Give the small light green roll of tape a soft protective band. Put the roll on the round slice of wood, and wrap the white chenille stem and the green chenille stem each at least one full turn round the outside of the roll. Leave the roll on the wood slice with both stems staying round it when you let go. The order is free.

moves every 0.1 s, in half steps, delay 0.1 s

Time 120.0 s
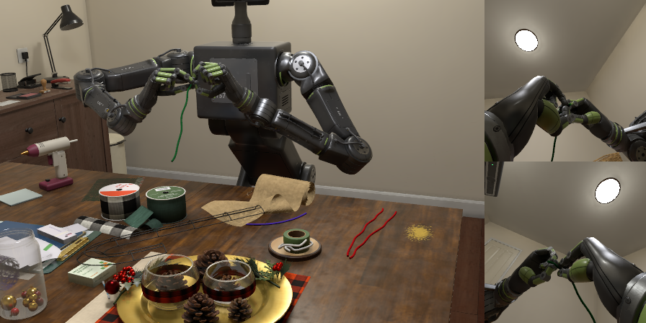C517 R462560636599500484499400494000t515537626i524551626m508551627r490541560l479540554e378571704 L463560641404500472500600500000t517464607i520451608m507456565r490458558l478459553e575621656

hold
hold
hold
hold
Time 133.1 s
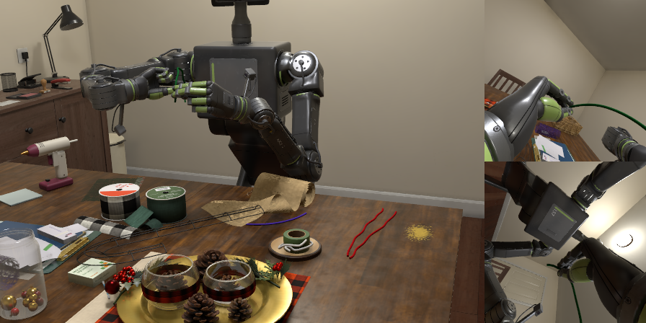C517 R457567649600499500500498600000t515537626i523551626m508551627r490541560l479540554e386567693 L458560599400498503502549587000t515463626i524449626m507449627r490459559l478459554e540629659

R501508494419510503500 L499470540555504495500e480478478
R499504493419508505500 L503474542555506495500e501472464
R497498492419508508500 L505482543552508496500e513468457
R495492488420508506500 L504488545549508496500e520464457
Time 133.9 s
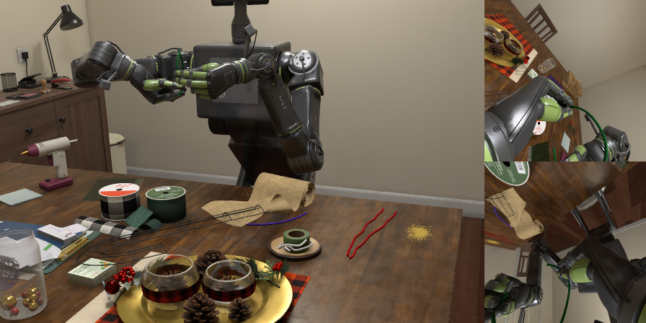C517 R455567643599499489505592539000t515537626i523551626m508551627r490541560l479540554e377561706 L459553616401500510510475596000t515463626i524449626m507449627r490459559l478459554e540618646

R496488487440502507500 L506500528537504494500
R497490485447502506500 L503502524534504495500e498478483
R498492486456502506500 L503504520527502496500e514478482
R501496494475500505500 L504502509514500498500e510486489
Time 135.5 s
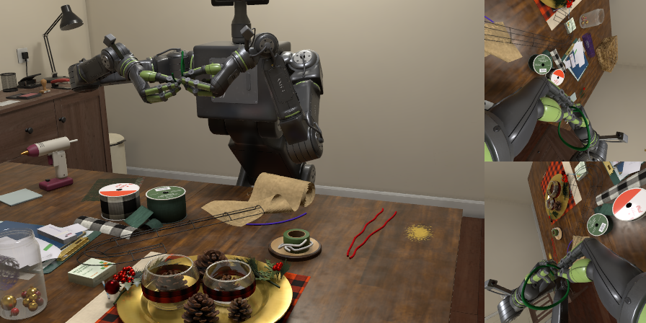C517 R452561633597501476481563425000t515537626i523551626m508551627r490541560l479540554e369568723 L461558628403501524511413548000t515463626i524449626m507449627r490459559l478459554e539605637

R502486496438522520500 L504508509537522490500e533472481
R504488500447518520500e500536509 L504506505532520490500e532470483
R503488499450518519500e509576496 L504508505531520489500e529468483
R501486498442522524500e524614488 L503508504535524484500e525462482
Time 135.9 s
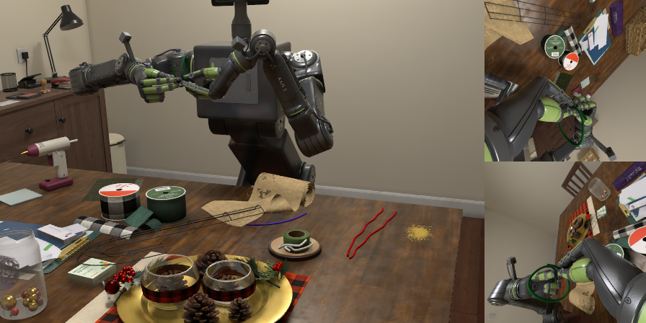C517 R452559632593501464465527410000t515537626i523551626m508551627r490541560l479540554e368571726 L461560630407500537510404525000t515463626i524449626m507449627r490459559l478459554e545601634

R498486499434526531500e537628485 L503510504537526481500e518456482
R498484499435526534500e549626487 L503508504538526479500e511454483
R503486499439522536500e568634486 L503508504536522478500e507454483
R505488498443518536500e583630487 L500504504532516478500e503456486
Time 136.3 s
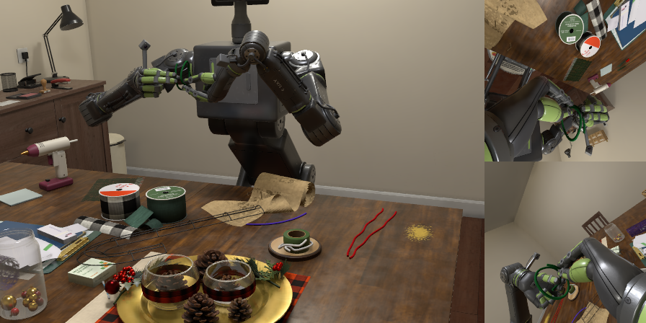C517 R452556631584500446449469420000t515537626i523551626m508551627r490541560l479540554e379603723 L462563631417500555495400493000t515463626i524449626m507449627r490459559l478459554e549589629

R504492497448514534500e578604493 L498504504529512479500e502458488
R501494498455510531500e552562500 L498504504527508483500e503464490
R500496500464504526500 L501504503522504484500e501474494
R502496501479502514500 L501500503512502490500
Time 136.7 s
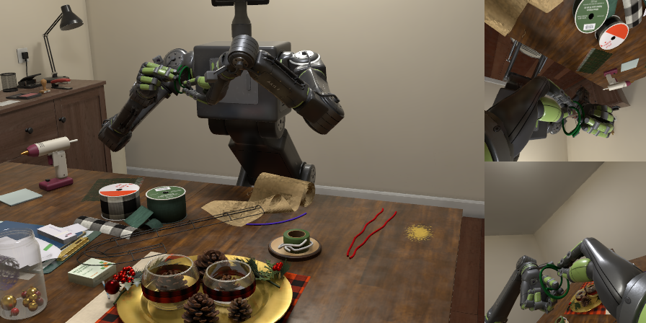C517 R452555630580500440454437438000t515537626i523551626m508551627r490541560l479540554e389617722 L462565632420500560481405475000t515463626i524449626m507449627r490459559l478459554e550583628

hold
hold
hold
R501498503507500495500e511510497 L501498503495500504500
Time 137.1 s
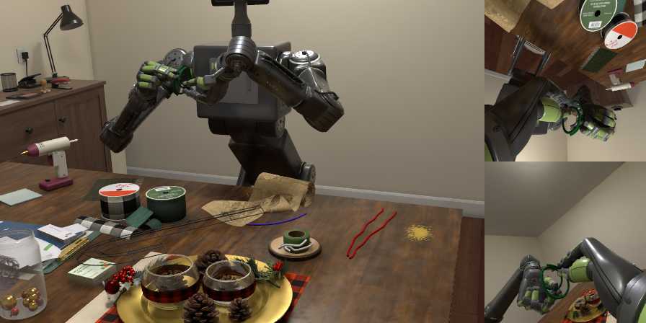C517 R452554630580500440456431442000t515537626i523551626m508551627r490541560l479540554e390618723 L462565632420500560479406472000t515463626i524449626m507449627r490459559l478459554e549581627

R499500502516500486500e523520494 L502496501489500508500
R501502503530500477500e541532485 L503494499482500513500
R502504505541500469500e560540475 L503492499475498518500
R503506508551498463500e560530468 L502490496469498525500
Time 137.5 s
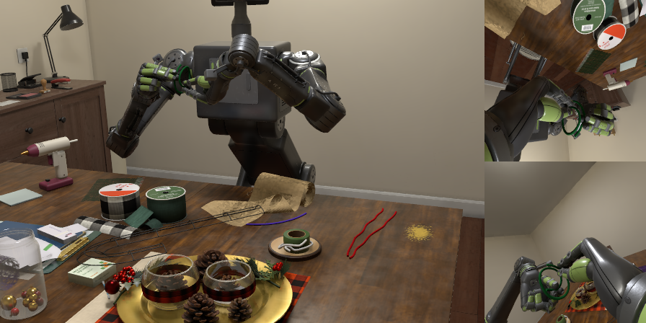C517 R452555630580499439448448432000t515537626i523551626m508551627r490541560l479540554e396622721 L462564631420500560486403482000t515463626i524449626m507449627r490459559l478459554e551581628

R503508508554498461500 L503488495466500527500
R501508507552500462500 L500490496467500524500
R501508507547502466500 L497490496472500519500
R503506506535500476500e499482468 L496490498478500516500
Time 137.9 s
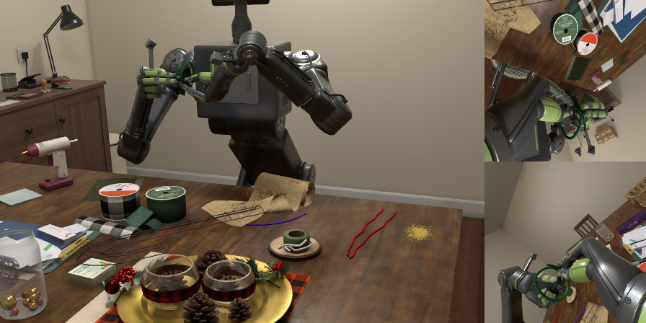C517 R452557631580499440440495420000t515537626i523551626m508551627r490541560l479540554e406626714 L462562630420500560504400506000t515463626i524449626m507449627r490459559l478459554e555583628

R503502504524500485500 L498494499487498511500
hold
R501498503503500499500 L499496502497500501500
hold
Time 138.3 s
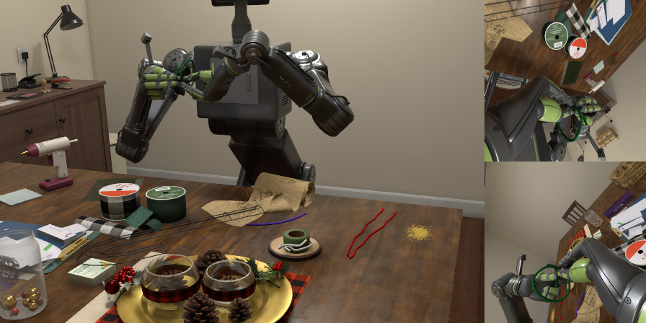C517 R452558632580500440440513421000t515537626i523551626m508551627r490541560l479540554e406623708 L461561629420500560511402514000t515463626i524449626m507449627r490459559l478459554e556585629

hold
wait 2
Rt500510497i500498499m498495497
Rt500504498i500504500m499502498r500500502l500500502
Rt500496498i499504499m499510499r500499505l501498503
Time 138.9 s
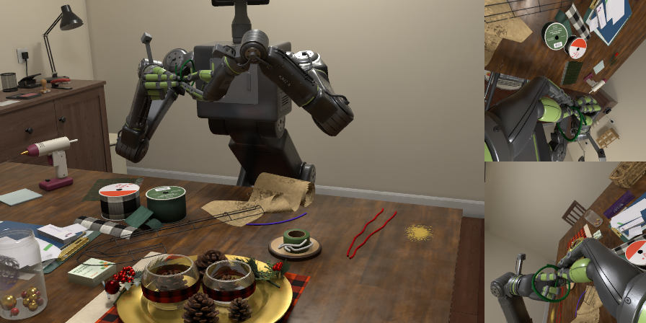C517 R452558632580500440440513421000t515537626i524550626m507551627r490541560l479540554e406623708 L461561629420500560511402515000t515463626i524449626m507449627r490459559l478459554e556584629

Rt500494499i500512501m500512499l500498503
Rt500493499i501513500m500510499r500499503l500499503
Ri501511499m500504499r500500502
Rt500498500i500503499
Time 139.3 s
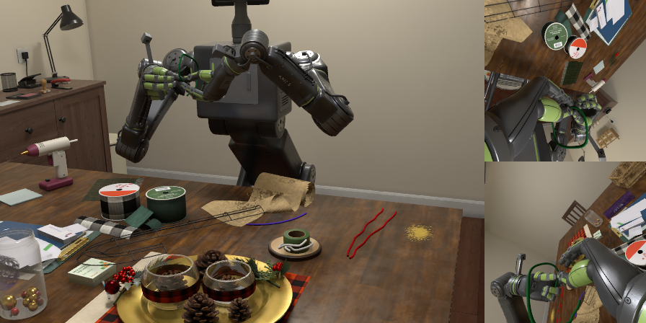C517 R452558632580500440440513421016t515531625i524562626m507563625r490540565l479539558e406623708 L461561629420500560511402515000t515463626i524449626m507449627r490459559l478459554e556584629

Ri500499499l500500501
Rt500501500i500498500
hold
hold
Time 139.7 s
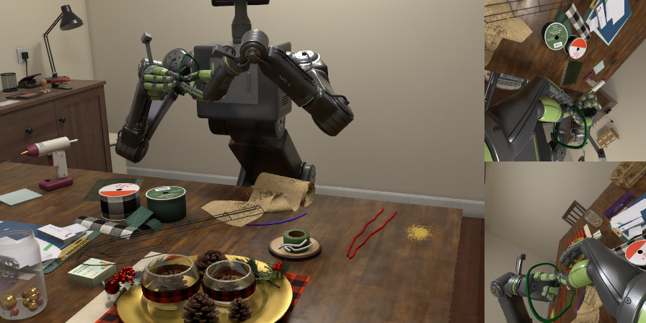C517 R452558632580500440440513421017t515530625i524563625m506563625r490540566l478539559e406623708 L461561629420500560511402515000t515463626i524449626m507449627r490459559l478459554e556584629

hold
R495498506
R485498515
R475498521
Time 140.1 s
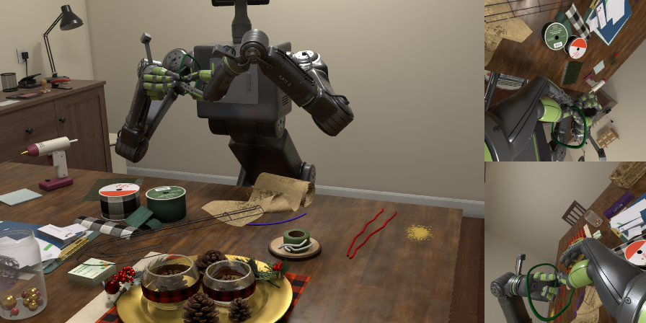C517 R451558632580500440440513421017t515531625i524563625m506563625r490540566l478539559e405623709 L461561629420500560511402515000t515463626i524449626m507449627r490459559l478459554e556584629

R472498524
R469498525
R472498524
R475498521
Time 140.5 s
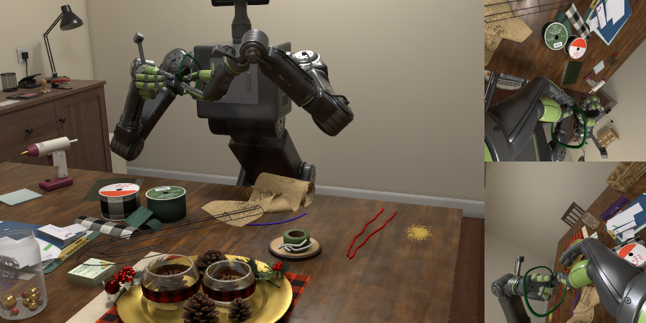C517 R445558637580500440440513421017t515531625i524563625m506563625r490540566l478539559e400623714 L461561629420500560511402515000t515463626i524449626m507449627r490459559l478459554e556584629

R480498517
R486498513
hold
hold
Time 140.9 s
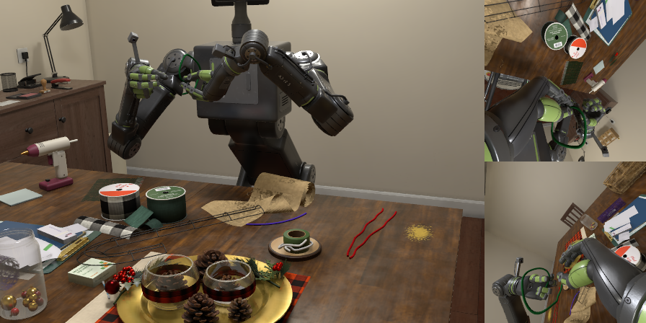C517 R441558640580500440440513421017t515531625i524563625m506563625r490540566l478539559e397622719 L461561629420500560511402515000t515463626i524449626m507449627r490459559l478459554e556584629

hold
R504496505520502488500t500499500i500501500m500501500
R507494508542506475500
R510492512560510463500
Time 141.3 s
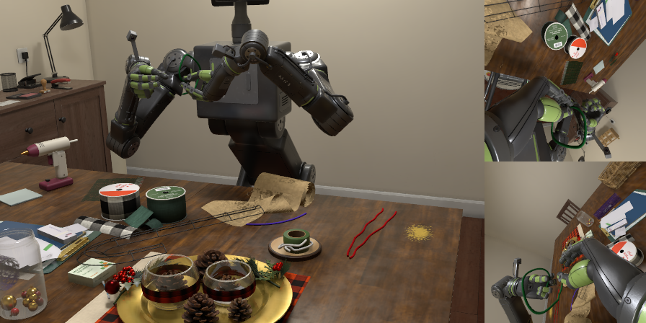C517 R442558641579501439441525424017t515531625i524563625m506563625r490540566l478539559e397621717 L461561629420501560511402515000t515463626i524449626m507449627r490459559l478459554e556584629

R513492514570510457500e483416417
R513492514577510457500e456390441
R513492514579508456500e437372474
R510492514580506458500e436376498 L501498503
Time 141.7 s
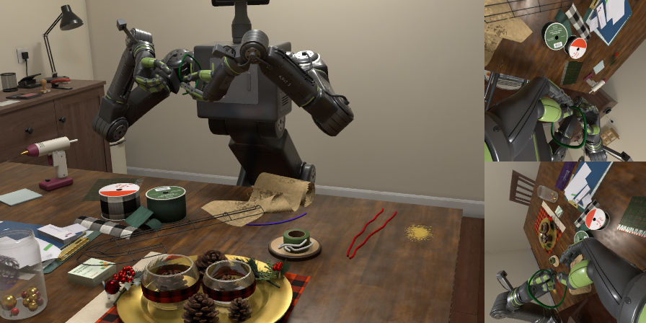C517 R445557643576511436456581461019t515530625i524564625m506564625r490540566l478539559e387596701 L461561629420500560511402515000t515463626i524449626m507449627r490459559l478459554e556584629

R510490512583504458500e449382507
R511490510584502456500e461402514
R511492508582500455500e477424510
R513492505582498455500e502460488
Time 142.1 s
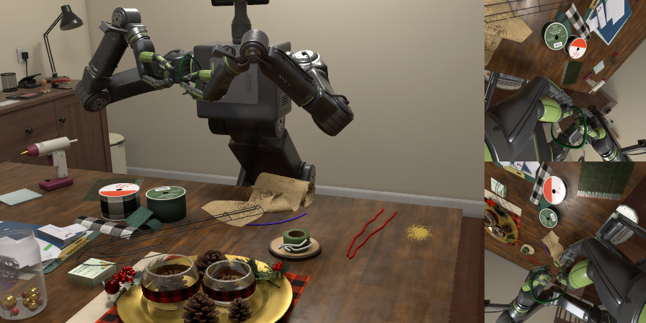C517 R447556646580523444481597512019t515530625i524564625m506564625r490540566l478539559e380578702 L461561629420500560511402515000t515463626i524449626m507449627r490459559l478459554e556584629

R516492504580494454500e520492470
R519494503578492455500e527512466
R519496503578490455500
R519496503577488452500
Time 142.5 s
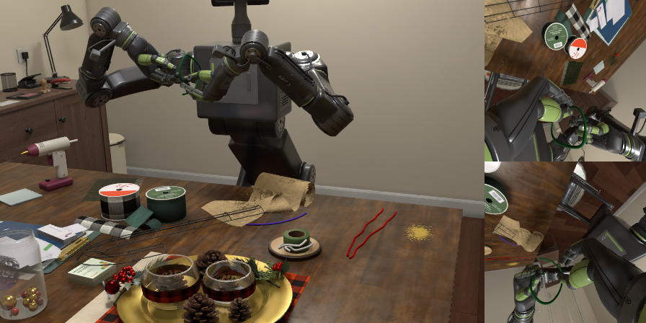C517 R451555647590522462510574567019t515530625i524564625m506564625r490540566l478539559e382574698 L461561629420500560511402515000t515463626i524449626m507449627r490459559l478459554e556584629

R519498503576488449500
R521500504573486450500
R521500504569486450500
R521500504561488453500
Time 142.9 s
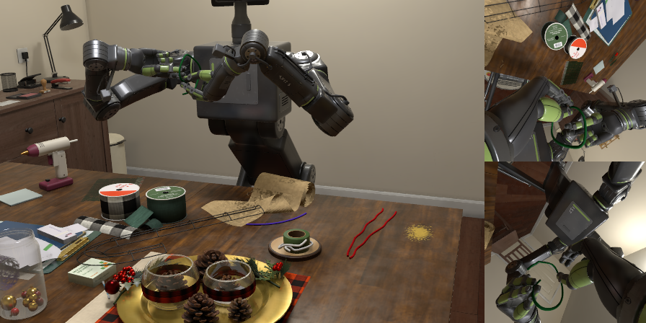C517 R455554648598503480519519596019t515530625i524564625m506564625r490540566l478539559e389583693 L461561629420500560511402515000t515463626i524449626m507449627r490459559l478459554e556584629

R518500505552490457500
R515500506544490464500
R511500506534492473500
R507498504519496485500
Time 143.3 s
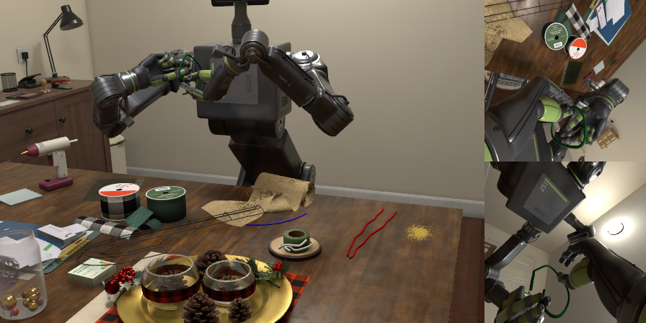C517 R459554648597479485510474596019t515530625i524564625m506564625r490540566l478539560e395599695 L461561629420500560511402515000t515463626i524449626m507449627r490459559l478459554e556584629

R504498502507500495500
R501498503
hold
R501498503
R506496501500506504500
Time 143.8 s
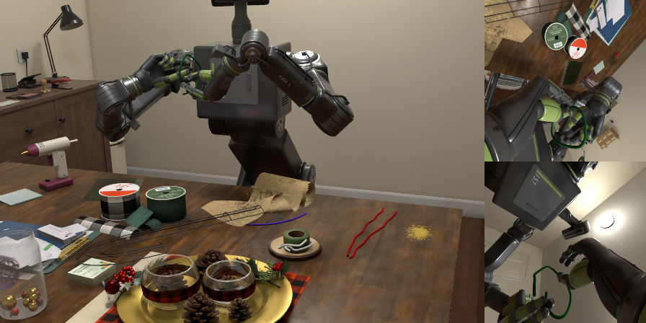C517 R459554648596477484509470595019t515530625i524564625m506564625r490540566l478539560e395601695 L461561629420500560511402515000t515463626i524449626m507449627r490459559l478459554e556584629

R512492502501510507500
R519490503503514508500
R524490501504514509500
R523492499503510506500
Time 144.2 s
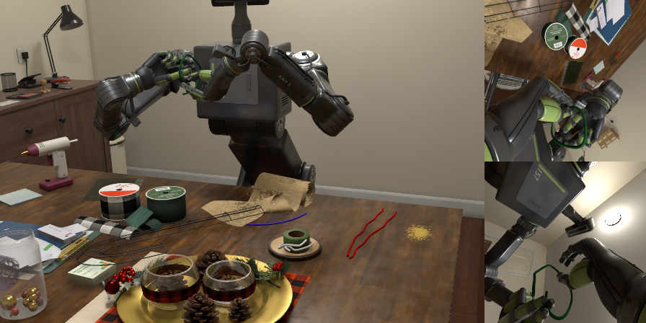C517 R461553648596482477516470594019t515530625i524564625m506564625r490540566l478539560e393600697 L461561629420500560511402515000t515463626i524449626m507449627r490459559l478459554e556584629

R520494497
R518496496
R516496499
R509496500
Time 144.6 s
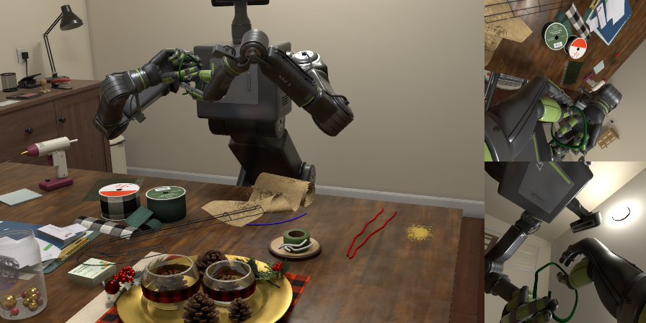C517 R466552647595485473521469593019t515530625i524564625m506564625r490540566l478539560e394599696 L461561629420500560511402515000t515463626i524449626m507449627r490459559l478459554e556584629

hold
hold
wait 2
Rt500506500i500496500m500495500
hold
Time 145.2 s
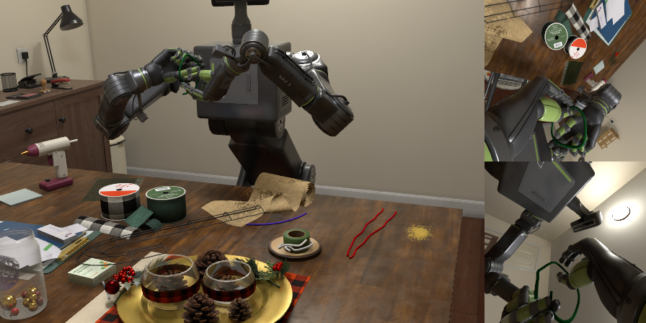C517 R467552646595485473521469593017t515531625i524563625m506563625r490540566l478539560e394599696 L461561629420500560511402515000t515463626i524449626m507449627r490459559l478459554e556584629

Ri500495500m500495500
Rt500505500i500495500m500495500
Rt500505500i500495500m500495500
Rt500505500i500495500m500495500
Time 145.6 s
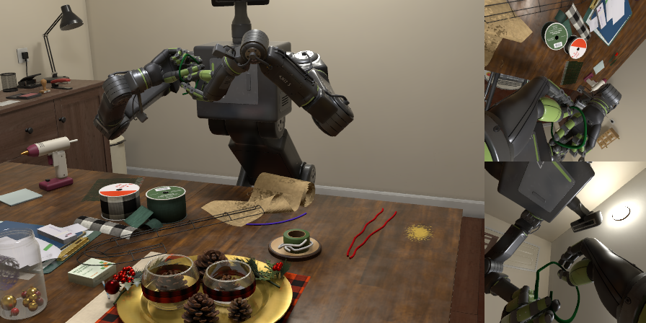C517 R467552646595485473521469593005t515537625i524557625m507557625r490540566l478539560e394599696 L461561629420500560511402515000t515463626i524449626m507449627r490459559l478459554e556584629

Rt500506500i500494500m500495500
Rt500507500i500494500m500494500
Ri499493499m500493499
Rt500505498i499493498
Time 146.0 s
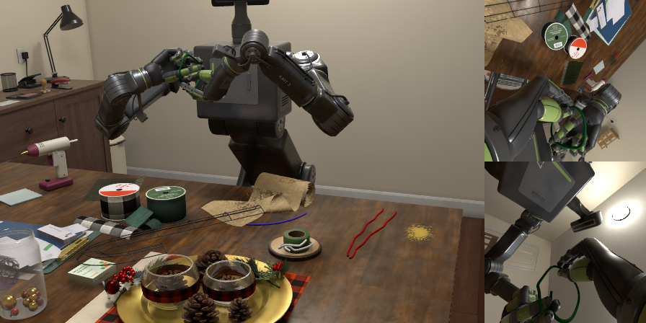C517 R467552646595485473521469593001t515538626i525554627m507554627r490540566l478539560e394599696 L461561629420500560511402515000t515463626i524449626m507449627r490459559l478459554e556584629

Rt500513496i498492497m499492496r500500499l501500499
Rt501517495i498491497m498491496r500500497l501500497
hold
Rr500500497l501500497
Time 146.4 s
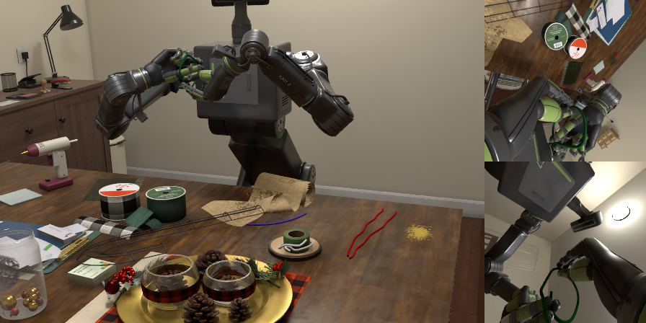C517 R467552646595485473521469593000t515538626i525551626m507553627r490540564l479539558e394599696 L461561629420500560511402515000t515463626i524449626m507449627r490459559l478459554e556584629

Rr500500497l501500497
hold
Rr499500497l500501498
Rt502516496i498494498
Rt501510497i498499499m500496497r499500500l500500501
Rt501500498i500507500m500504497r500500502l500500504
Rt501493498i500513501m500510498r500500506l500499503
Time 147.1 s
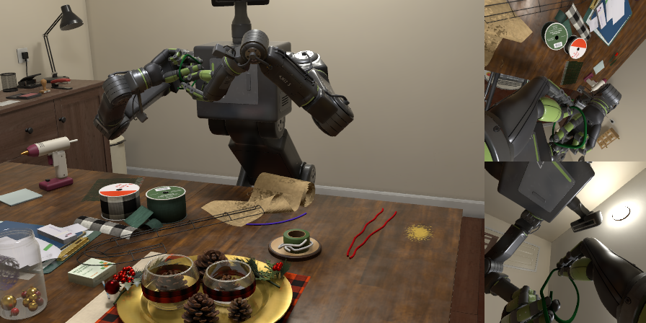C517 R467552646595485473521469593000t514538626i525550626m506553628r490540560l479540554e394599696 L461561629420500560511402515000t515463626i524449626m507449627r490459559l478459554e556584629

Rt501491498i500513500m500510498
Ri499510499r500501503l500500502
Rt500496500i499503499m500502500r500500502
Rt500499500r500500501
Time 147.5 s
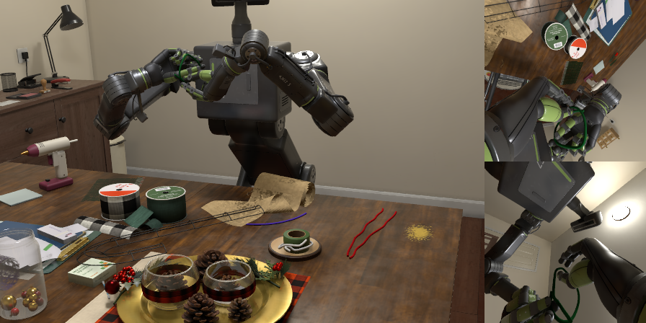C517 R467552646595485473521469593017t515531624i524563626m506563625r490540565l478539557e394599696 L461561629420500560511402515000t515463626i524449626m507449627r490459559l478459554e556584629

Rl501500501
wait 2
Rl500500501
R498500504
R489500508
R477502510
R468502515
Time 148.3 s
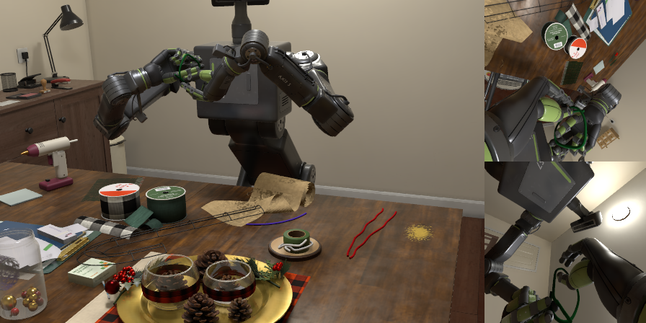C517 R466552647595485473521469593018t515530624i524563625m506563625r490540566l479539560e393599696 L461561629420500560511402515000t515463626i524449626m507449627r490459559l478459554e556584629

R462502516
R463502515499500502500
R468504513
R474502511
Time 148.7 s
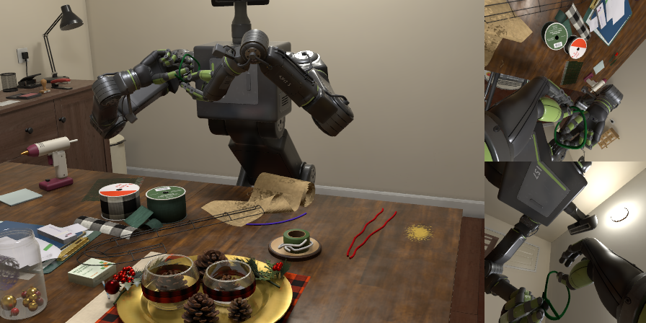C517 R458553650595485473522469593018t515530624i524563625m506563625r490540566l479539560e390600701 L461561629420500560511402515000t515463626i524449626m507449627r490459559l478459554e556584629

R479502509
R487500507
hold
hold
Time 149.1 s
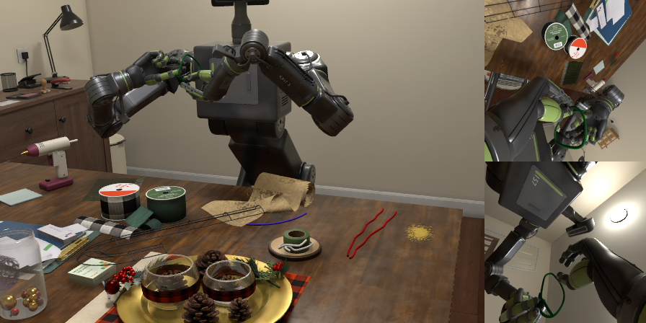C517 R454554651595485473522469593018t515530624i524563625m506563625r490540566l479539560e388600703 L461561629420500560511402515000t515463626i524449626m507449627r490459559l478459554e556584629

hold
L506500485482508513500
L511504465462518525500
L520510449448524531500
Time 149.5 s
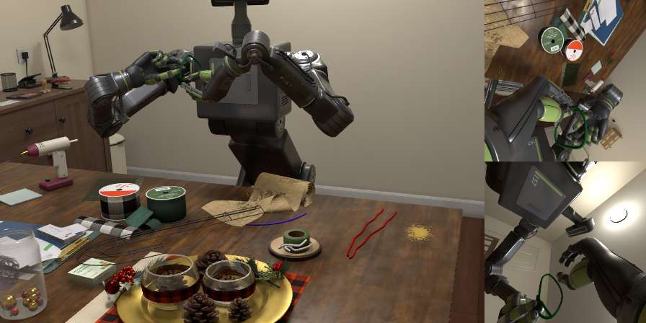C517 R453554651595485473522469593018t515530624i524563625m506563625r490540566l479539560e388600703 L462562626424502565521406527000t515463626i524449626m507449627r490459559l478459554e557586629

L523514442436526536500
L531522437427526536500
L535526437423526532500
L539532434420526528500
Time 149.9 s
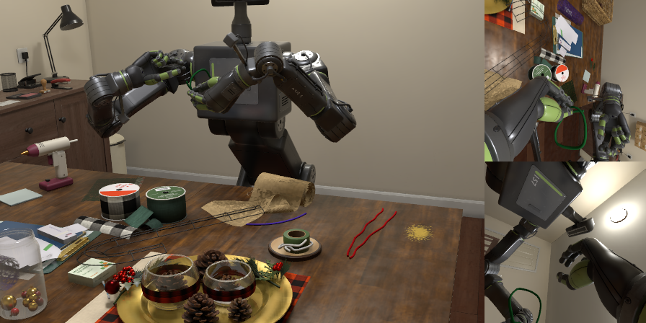C517 R454554651595485473522469593018t515530624i524563625m506563625r490540566l479539560e388600703 L468567614435518574547433558000t515463626i524449626m507449627r490459559l478459554e558589630

L541538434420524524500e517510507
L545544431419524517500e520508508
L549546431417522513500e520506506
L550548434419522508500e520508508
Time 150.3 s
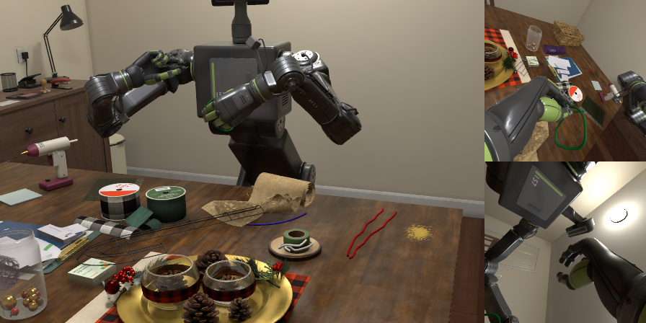C517 R454554651595485473522469593018t515530624i524563625m506563625r490540566l479539560e388599703 L478577598444552565568483572000t515463626i524449626m507449627r490459559l478459554e562591632

L552548435421520504500
R501498503 L554546436424520499500
L556548437424520494500
L557546437426520491500
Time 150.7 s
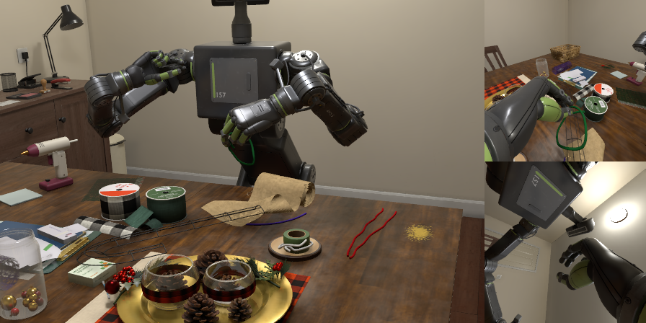C517 R454554651595485473522469593018t515530624i524563625m506563625r490540566l479539560e388599703 L490589582452581534579523557000t515463626i524449626m507449627r490459559l478459554e566593634

L559544438430518488500
L563542440431518485500
L565542441433518481500
L563546440440518480500
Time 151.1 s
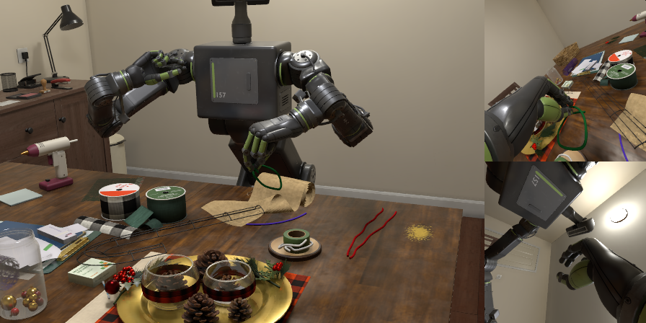C517 R454554651595485473522469593018t515530624i524563625m506563625r490540566l479539560e388599703 L504600566463593494588537528000t515463626i524449626m507449627r490459559l478459554e570594635

L556552444449514480500
L540560453468508488500
L523566465487504495500
L510560476
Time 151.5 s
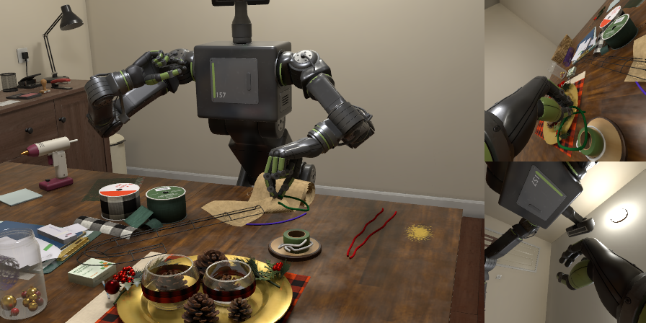C517 R454554651595485473522469593018t515530624i524563625m506563625r490540566l479539560e388599703 L515612553471591469594533509000t515463626i524449626m507449627r490459559l478459554e572595636

L506546485498500499500
L503524495
hold
hold
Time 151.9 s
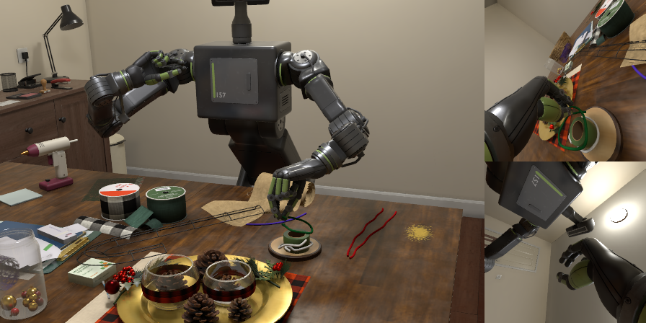C517 R454554651595485473522469593018t515530624i524563625m506563625r490540566l479539560e388599703 L517621550472591469594533509000t515463626i524449626m507449627r490459559l478459554e568597636

L499496502
hold
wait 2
L496500500502500492500
L491502500504498484500
